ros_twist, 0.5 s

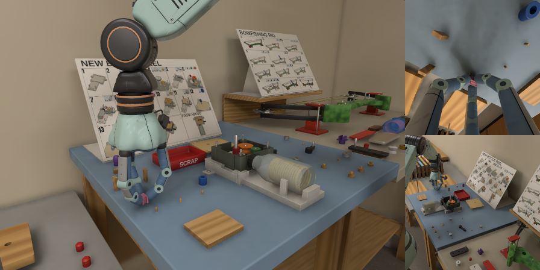R 381 445 21, 0 0 -100, -100 -5 0, 11, tips 0 -13 146, 12 6 146, -12 6 146. Base. Camera -22 610 243, 77 -58 -26, -60 -80 -1

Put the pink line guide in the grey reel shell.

twist: {linear: {x: 0.009, y: -0.048, z: 0.131}, angular: {x: 0.02, y: 0.04, z: -0.81}}
gripper: {position: 0.000}
thumb: {thumb_x: 0.000, thumb_y: 0.000, thumb_z: 0.000}
index: {index_x: 0.000, index_y: 0.000, index_z: 0.000}
middle: {middle_x: 0.000, middle_y: 0.000, middle_z: 0.000}
cmd_vel: {linear: {x: 0.000, y: 0.000}, angular: {z: 0.000}}
